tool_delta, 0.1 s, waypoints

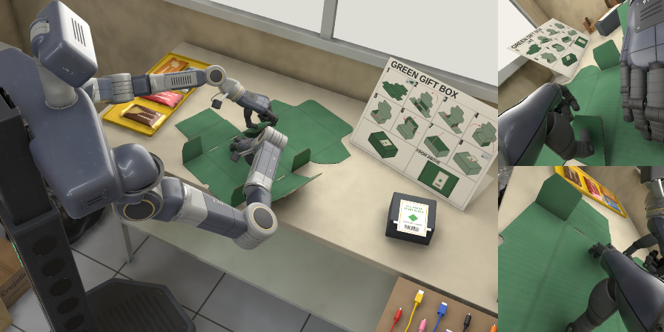R 11 1267 1259, -1 100 3, -49 -3 87, 96, tips 15 -37 105, 22 130 107, 4 130 108, -13 131 104, -30 124 84. L 69 1229 1407, 29 95 -8, -92 30 25, 21, tips 17 -21 108, 17 -71 107, 6 -43 74, -9 -40 67, -22 -39 60. Base. Camera 1263, 1 71 71, 100 -2 0

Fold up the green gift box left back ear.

R501497513503502501500t499507506i500500500m500484507r500500500l500500500 L497510524498501500501t499500500i501500500m500500500r500500500l500500498 B500500501
